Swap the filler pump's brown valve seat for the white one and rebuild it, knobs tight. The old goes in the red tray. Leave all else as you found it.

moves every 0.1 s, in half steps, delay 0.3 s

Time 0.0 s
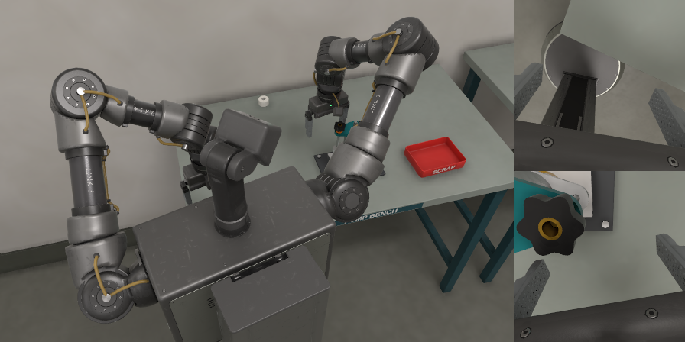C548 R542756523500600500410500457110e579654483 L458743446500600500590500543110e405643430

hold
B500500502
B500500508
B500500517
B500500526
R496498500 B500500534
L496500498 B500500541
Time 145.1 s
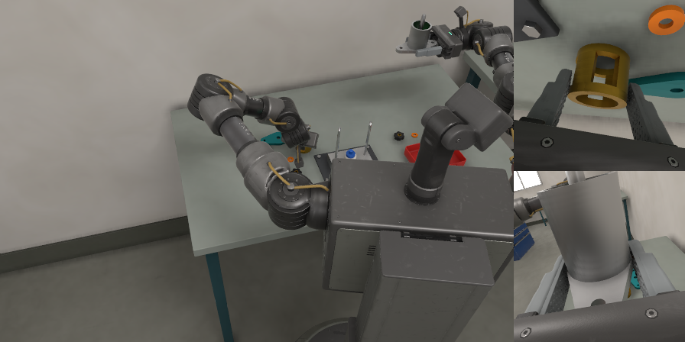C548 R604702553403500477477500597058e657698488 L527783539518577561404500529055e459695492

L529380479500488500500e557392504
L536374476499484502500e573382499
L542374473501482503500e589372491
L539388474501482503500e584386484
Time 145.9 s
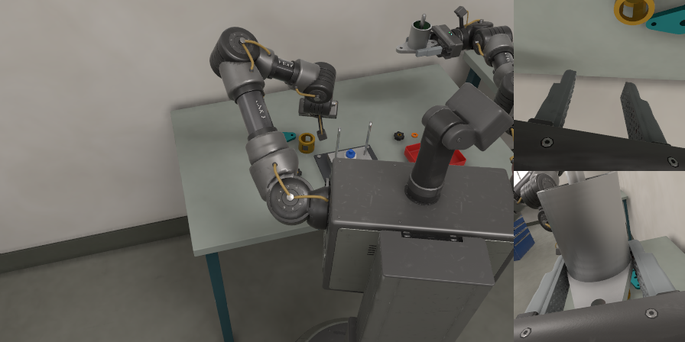C548 R604702552403500477477500597058e657698488 L537746533510576564401500515047e477662491

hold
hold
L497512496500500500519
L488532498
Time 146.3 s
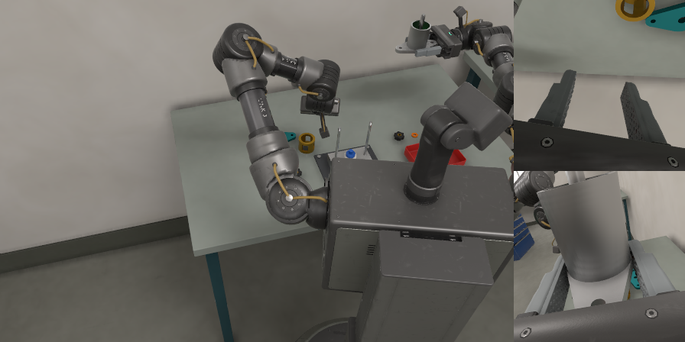C548 R603702553403500477477500597058e657698488 L537745532509577564401500514047e480659490

L478564499
L470588500
L467602498
R499496497 L467598498e472582519
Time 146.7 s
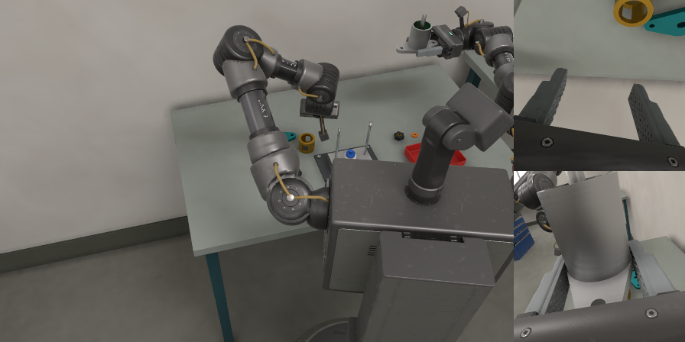C548 R604702552403500477477500597058e657698488 L536749532509577564401500514066e479661491

L474576497
L484548496
L493522496
hold
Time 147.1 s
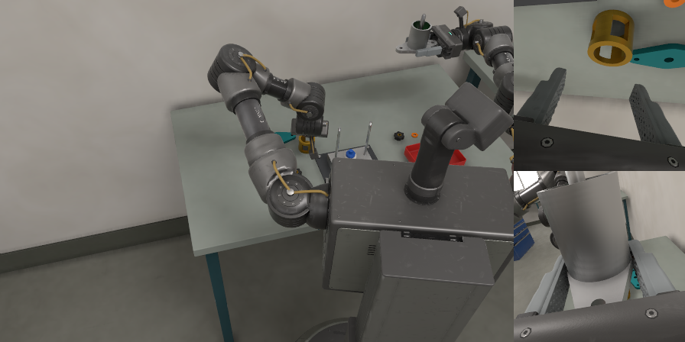C548 R604702553403500477477500597058e657698488 L530769532509577563401500514066e474677496

hold
hold
hold
L498508504
L499520511
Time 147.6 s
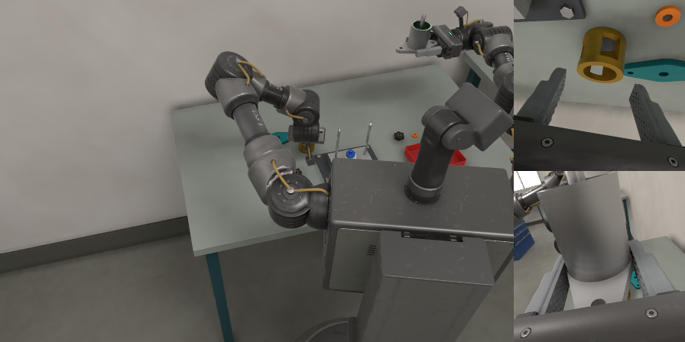C548 R604702552403500477477500597058e657698488 L528773532509577564401500514066e472683497

L500534521
L503540524
L504536522e487550502
L503526515e487548502
L501514507e491526500
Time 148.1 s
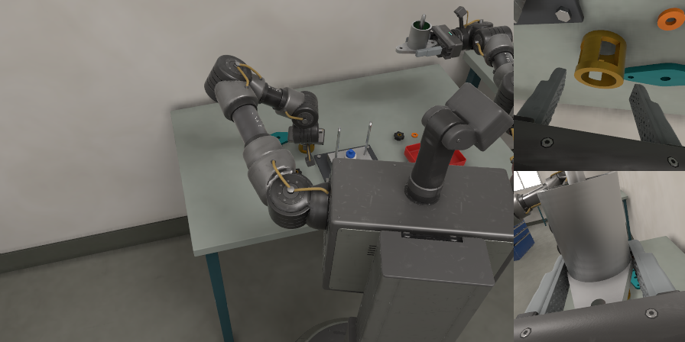C548 R604702552403500477477500597058e657698488 L528778535509577563401500514066e471689497

L499504502501500498481e495512502
hold
hold
hold
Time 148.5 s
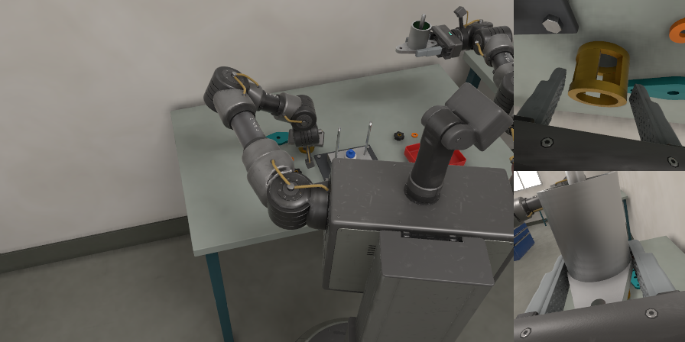C548 R604702553403500477477500597058e657698488 L529783539509577564401500514066e469695497

hold
hold
L501496498502500501492
L501482498
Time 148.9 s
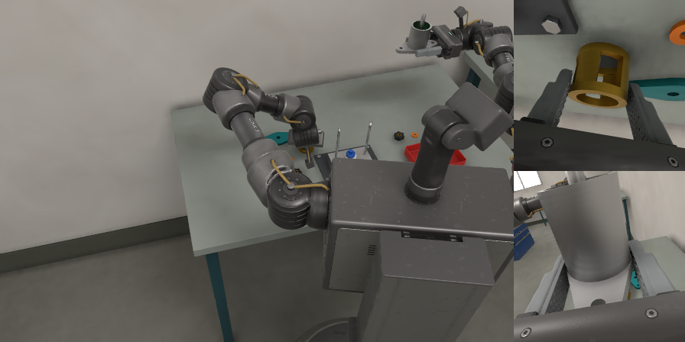C548 R604702552403500477477500597058e657698488 L529784538509577564401500514055e469695497

L501460498500500500500
L501424498
L499392497e498416483
L500368496e498398474
L506360494e501396469
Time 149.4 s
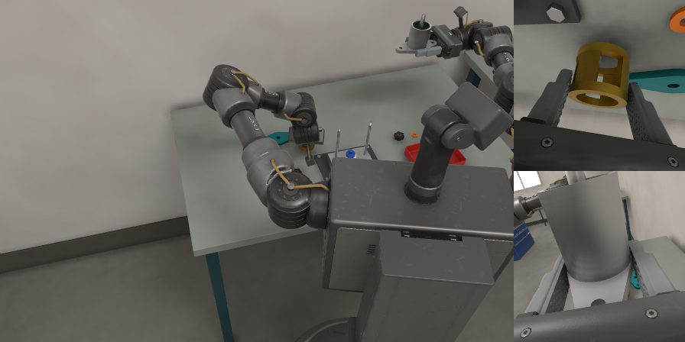C548 R604702553403500477477500597058e657698488 L529779538509577563401500514055e469693497

L518360487502494501500e524394472
L537368474502488501500e556386476
L565392456500480500500e620370476
L592424439500472500500e676362468
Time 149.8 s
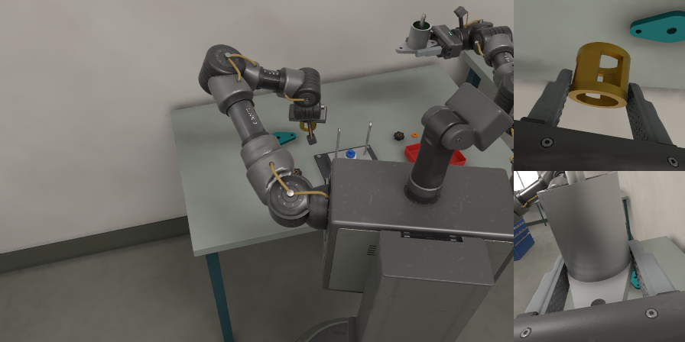C548 R604702553403500477477500597058e657698488 L529754538509577564401500514055e469675493

L610458428502466501500e717382461
L613486422502464501500e730414445
L597510430500468500500e698458450
L574526447500474500500e650496467
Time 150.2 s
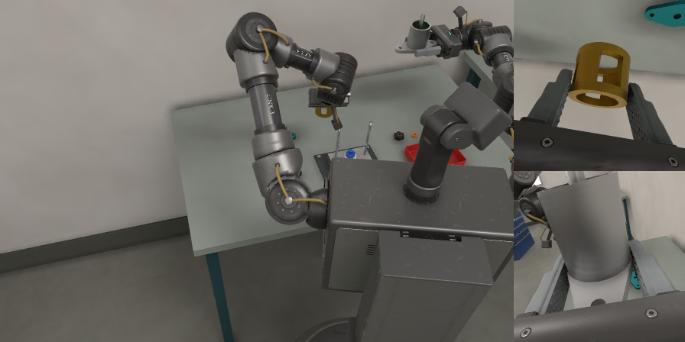C548 R604702553403500477477500597058e657698488 L546735527497577564400500496055e500645486

L542552468500484500500e598530499
L514576487e563552523
L502598496e550572538
L501604498e547580539
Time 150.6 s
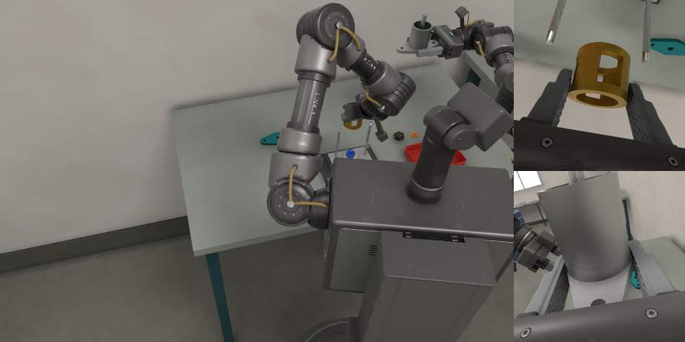C548 R604702552403500477477500597058e657698488 L562740516485576563403500477055e533642480

L500584496e536568531
L500554496e524546520
L499522497e511520508
L497506496e504506502
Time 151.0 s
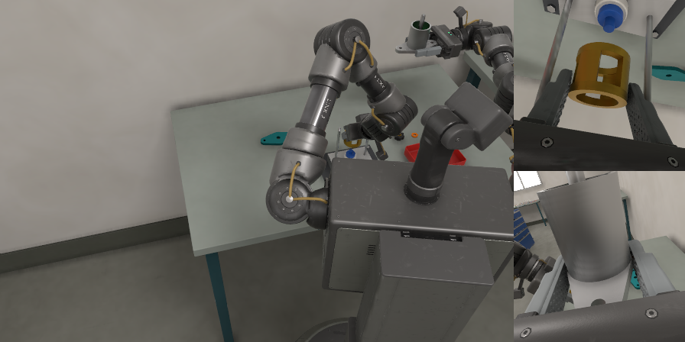C548 R604702553403500477477500597058e657698488 L562758517485576563403500477055e540653485

hold
hold
hold
L501510498
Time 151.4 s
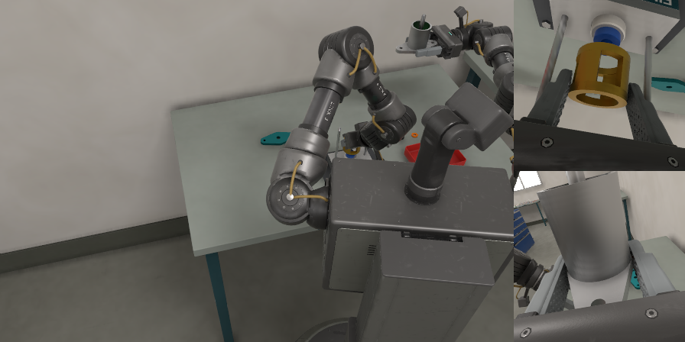C548 R604702552403500477477500597058e657698488 L562763516485576563403500477055e543660488

L501526498
L499534497
L499530497
L499522497
L499516497
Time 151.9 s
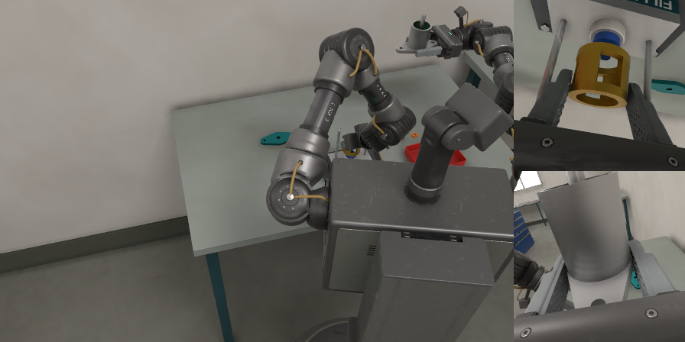C548 R604702552403500477477500597058e657698488 L563767516485576563403500477055e545664489

hold
hold
hold
L499504497
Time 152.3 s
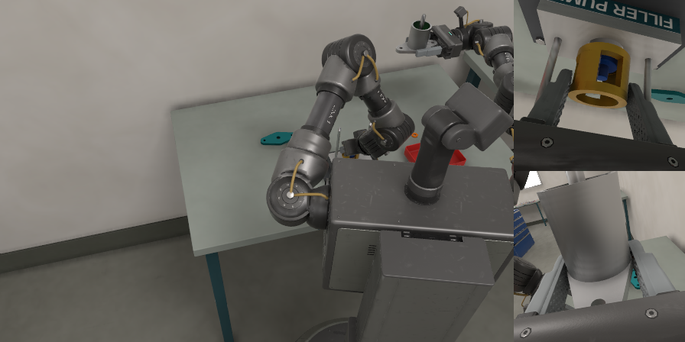C548 R604702553403500477477500597058e657698488 L562772516485576563403500477055e546668491

L499512497
hold
L501504498500500500510
L501500498500500500509
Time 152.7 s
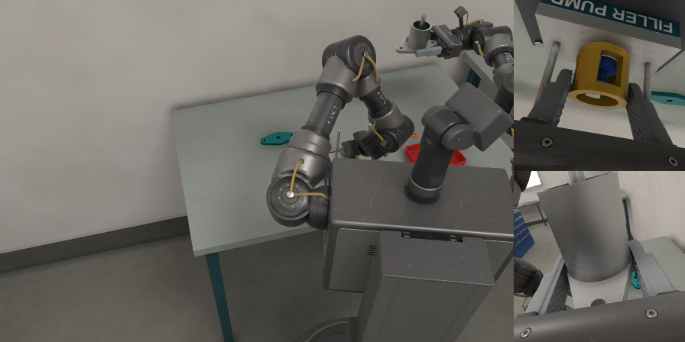C548 R604702553403500477477500597058e657698488 L562772516485576563403500477055e546668491

hold
hold
hold
hold
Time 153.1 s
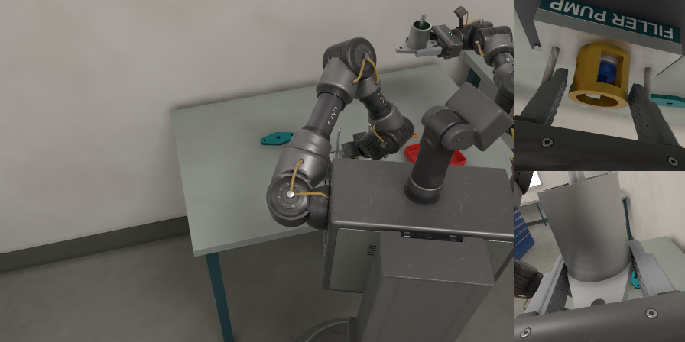C548 R604702552403500477477500597058e657698488 L563774516485576563403500477064e547669491

L499496497
L500484496
L500464491
L501432485e489436474
L504402480e478410461
L504384475e468400453
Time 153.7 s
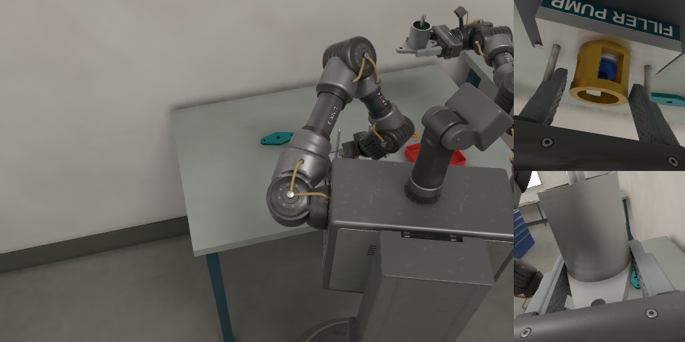C548 R604702553403500477477500597058e657698488 L563771516485576563403500477064e546667490

R498496495 L502384476500498500512e458404452
R490502490 L491406488496492498500e451424464
R479512484 L473436504490480497500
R463524471 L445470527483460493500
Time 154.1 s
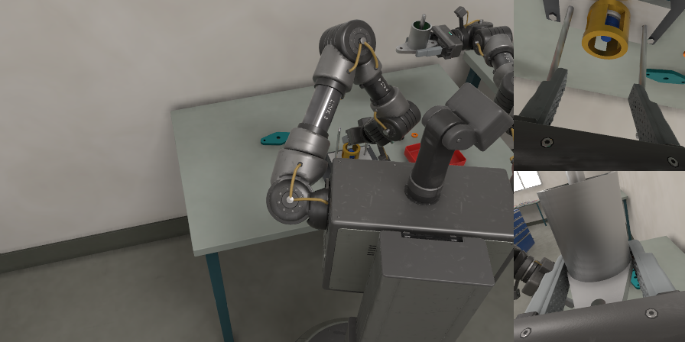C548 R604702552403500477477500597058e657698488 L564750512485576563403500477064e541648482

R451536460 L419500545476444489500
R443542451 L401528558474430486500
R439544449 L397548560474426481500
R438542446 L398564558477426476500e405562553
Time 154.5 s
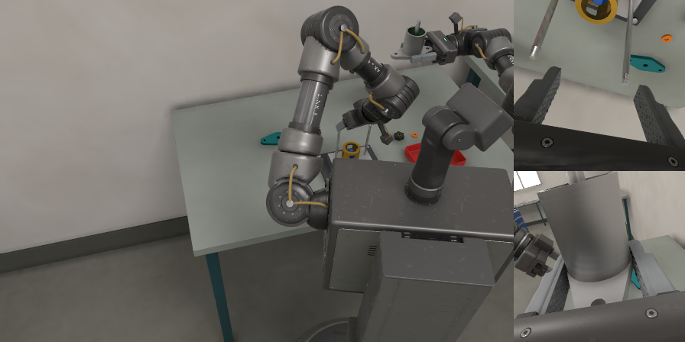C548 R599706548403500477477500597058e663699487 L556742514477582553409500459076e531642480

R438542446 L401572560480426473500
R440542447 L407574559485430474500
R440544447 L410576558487430473500
R438544446 L413576560491430470500e399592527
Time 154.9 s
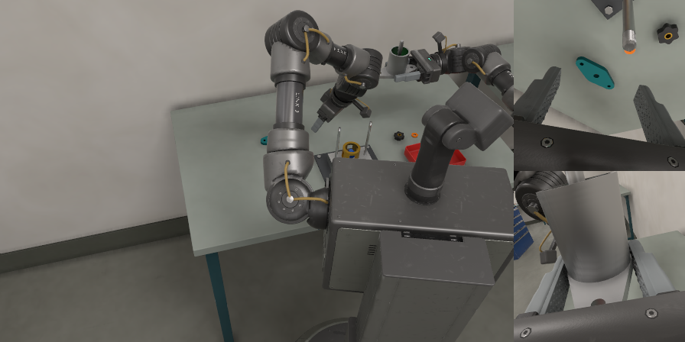C548 R585717537403500477477500597058e673713483 L534754528471594519446500416076e507655493

R437542448 L417574562496432470500e399598518
R438542446 L421568557499436472500e411588509
R439542449 L432556550502446476500e431572501
R442544448 L455540537503462481500e449554497
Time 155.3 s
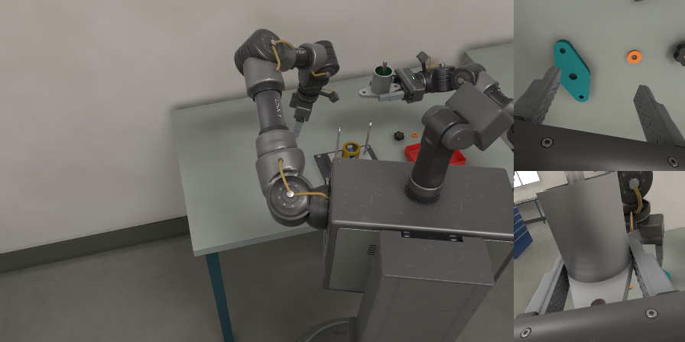C548 R573726527403500477477500597058e673725481 L516769540486599501492500400076e487674499

R448544454 L474524522504476488500e467538498
R464538467 L490508510
R479530480
R493514492
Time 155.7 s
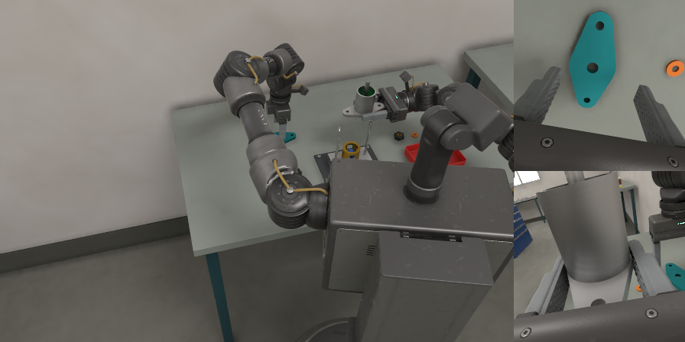C548 R561736517403500477477500597058e670736479 L505779548500600499521499402076e477685499

R498504495 L503498499
hold
hold
R501494498500500500500
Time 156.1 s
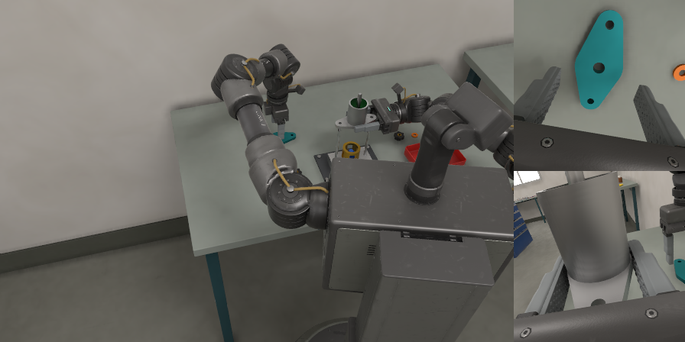C548 R558741515403500477477500597058e669739478 L505779549500600500523500403076e476686499

R500498500 L501506498
R500504500 L501516498
R500512500 L501530498
R500516500 L500542500
R500516500499500502500 L500546500
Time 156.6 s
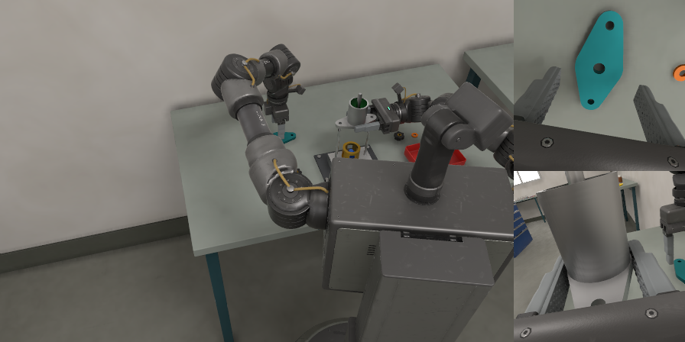C548 R559741515403500477477500597058e669739478 L505780549500600500523500403076e476687499

R501516498 L500540500
R501510498501500503500 L501524498
R500504500 L501510498
R498498499 L501500498500498500473
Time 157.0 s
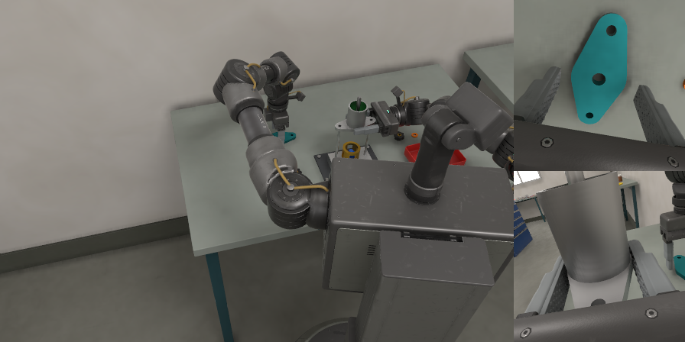C548 R558744515403500477477500597058e668740478 L505787549500600500523500403076e477691500

hold
R497498496 L498500499500500500500
R499498497
R502498496
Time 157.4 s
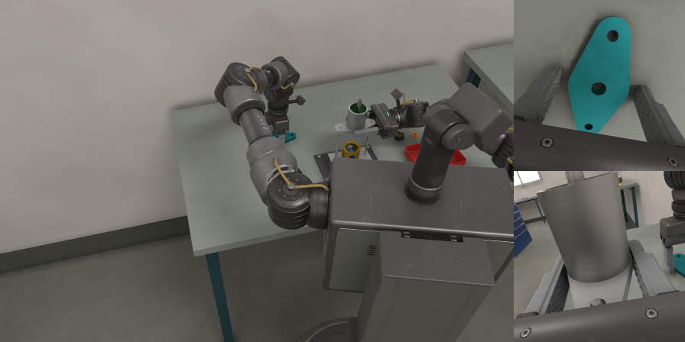C548 R559746515403499477477500597058e668741478 L505790549500600500523500403071e477694501

hold
R503496499 L500492500
R502496501 L500478500
R499496502 L500464500
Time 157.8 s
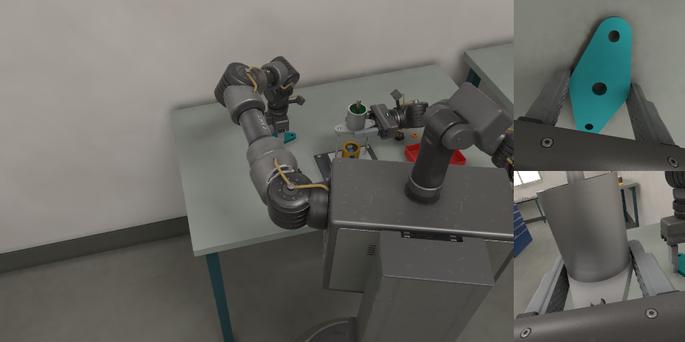C548 R558746515403499477477500597058e668741477 L505790549500600500523500403058e477694500

L501458498
R498496499 L501466498
L501482498
R498498499
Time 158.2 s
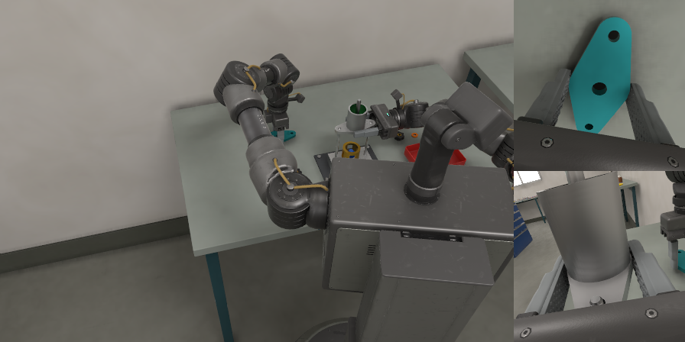C548 R559746515403499477477500597058e668741477 L505787549500600500523500403058e477692500

hold
R501498498
R501500498
hold
hold
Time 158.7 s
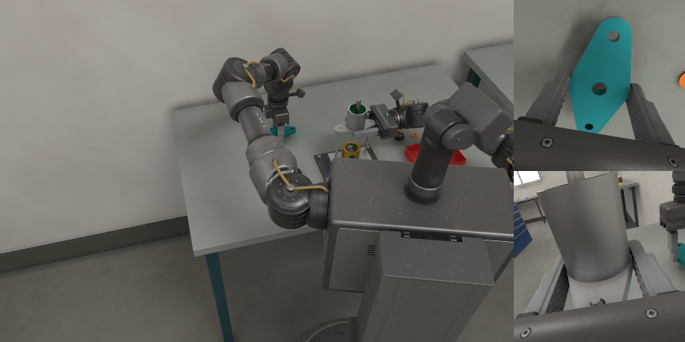C548 R558747515403499477477500597058e668741477 L505783549500600500523500403058e476689500

hold
R501512498 L502484496
R501532498 L507466495
R501560498 L524438486
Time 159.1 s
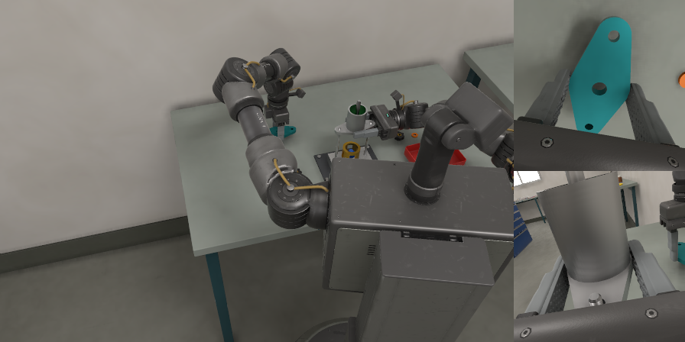C548 R559747515403499477477500597058e668741477 L505783549500600500523500403058e476689500

R500576500 L542416473e506444489
R501574498 L563402459e512432486
R501558498500500500500 L575400454e521430486
R501536498 L580400450e534422484
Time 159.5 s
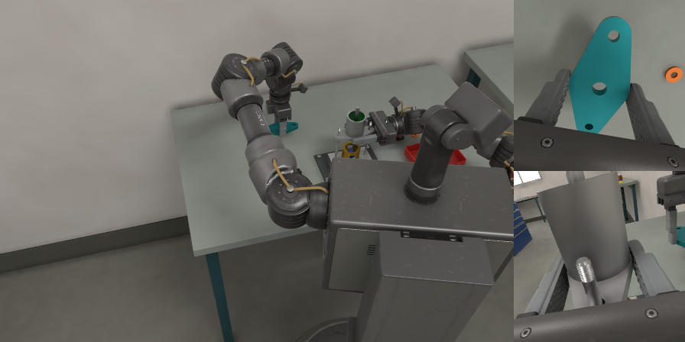C548 R559756515403499477477500597058e667743477 L508775547500600500523500403058e476686499

R498522499 L583402447e542418482
L590410442e551418478
R501502498500500500516 L597420439e556430480
R501502498 L603440435e559450487
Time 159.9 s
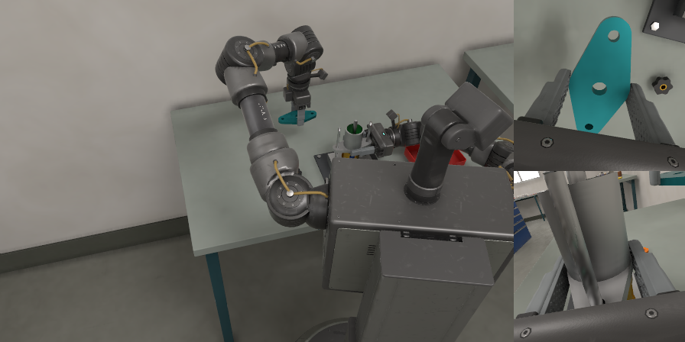C548 R559767515403499477477500597058e663747476 L525753537500600501523501403058e482667495

L609456434e566456488
L605474436e570462488
L598486441e567474491
R511500501 L571496457e548490496
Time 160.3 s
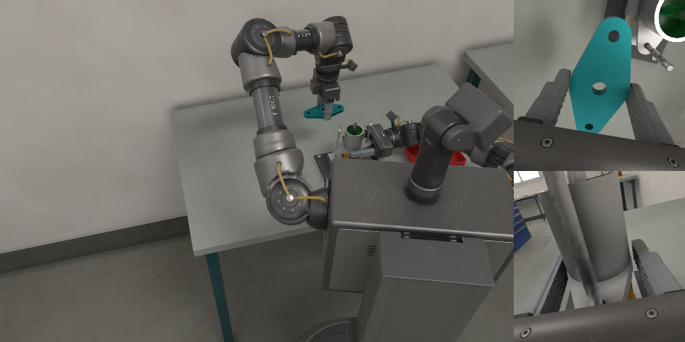C548 R559768515403499477477500597074e663747476 L545740525500600500523501403058e494655492

R522500505 L546498470
R543500512 L520498488
R564500516
R577500517
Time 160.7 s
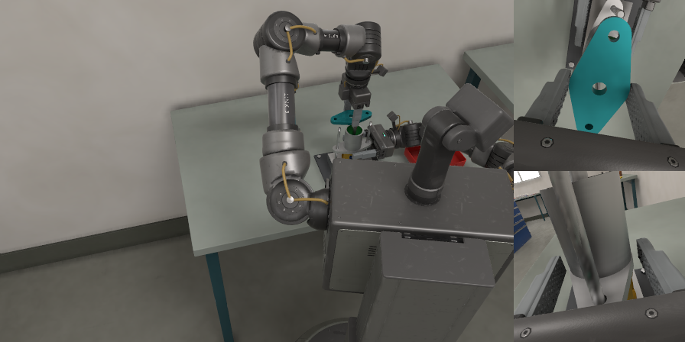C548 R561768515403499477477500597074e664747476 L560738515500600500523500403058e505652491

R576500516
R557500513
R536498508
R519490506501498494500
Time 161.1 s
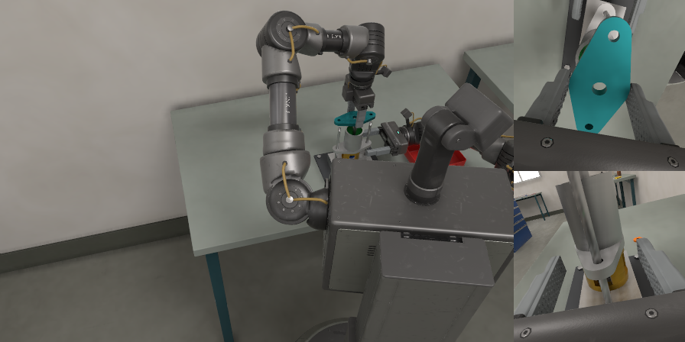C548 R575768519403499477477500597074e672744475 L561738515500600500523500403058e506652491

R516486509503498486464
R526488519508494468500
R544500528514490449500
R565512544521488427500
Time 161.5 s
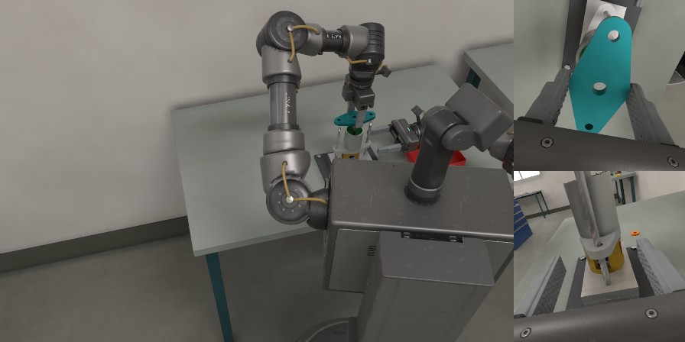C548 R580767520403502476476500597074e674741475 L561738515500600500523500403058e506652491

R582526551526486414500
R595536560530484407500e412346545
R598542562533484406500e391378534
R599548565537484406500
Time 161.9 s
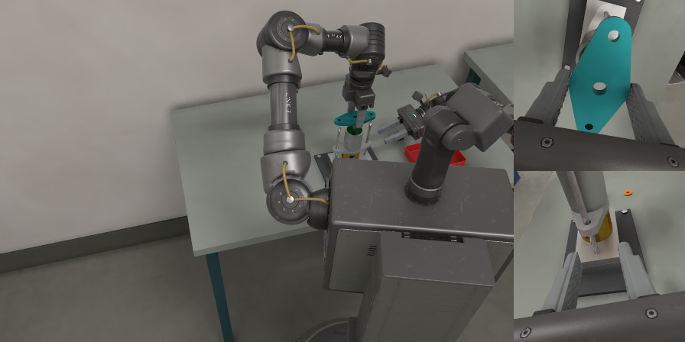C548 R590768527413541473470500595038e674721482 L561738515500600500523500403058e506652491

R600548563538484409500
R588542557533486422500
R574534549530488437500
R550526534522492455500
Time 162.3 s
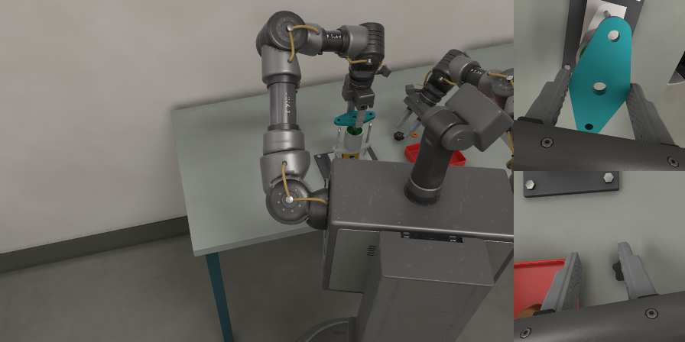C548 R610777540457589482460499592038e655695489 L561738515500600500523500403058e506652491

R530518521516494470500
R511510508
R504506502503498495500
hold
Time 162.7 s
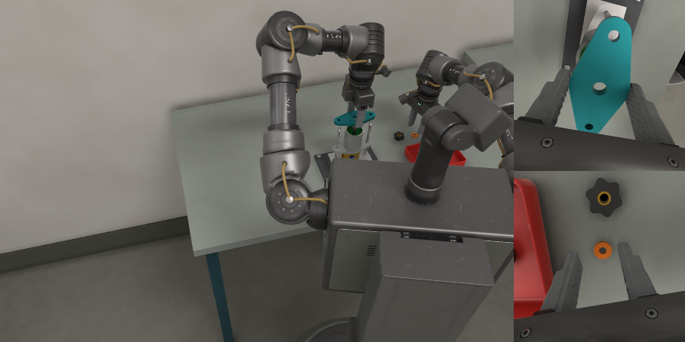C548 R623782549496600498454500589038e641691490 L561738515500600500523500403058e506652491

hold
hold
hold
hold
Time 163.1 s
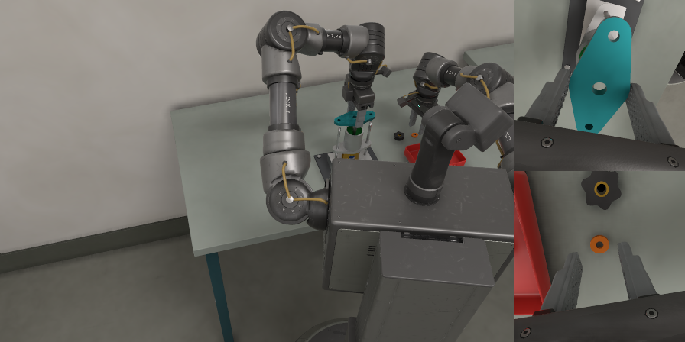C548 R624783550500600500452500588038e639691490 L561738515500600500523500403058e506652491

R500502500
R499502502
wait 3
R501512498 L505504503
R501526498 L511510506
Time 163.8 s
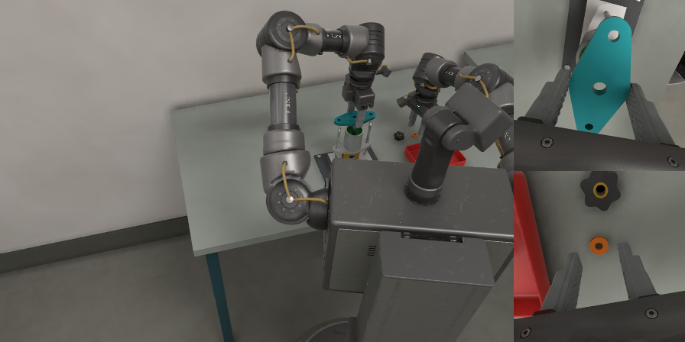C548 R624784550500600500452500588038e638692490 L561738515500600500523500403058e506652491

R500536500 L511518506
R501534503 L505522503
R499522502 L500524500
R498506499500500500475 L499524497
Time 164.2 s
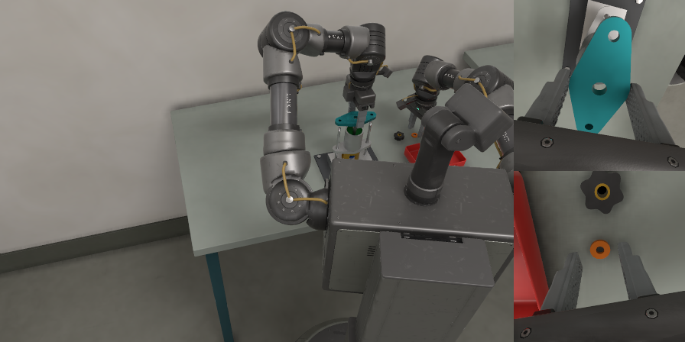C548 R624788550500600500452500588038e638695490 L563740516500600500523500403058e507653492

R498498499 L499522497
L499518497
L500510500
hold
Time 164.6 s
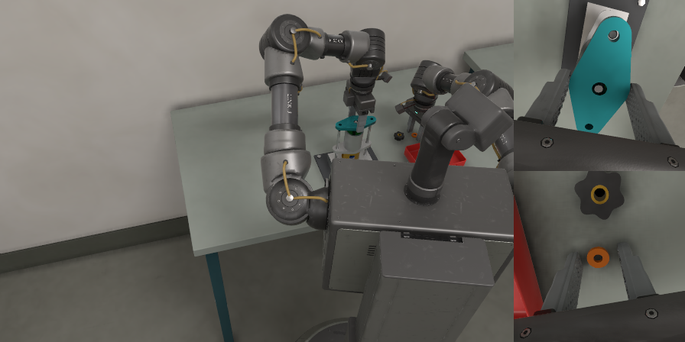C548 R624791550500600500452500588030e637697490 L563745516500600500523500403058e507656493

hold
R500498500
R500486500
R500472500
R500462500
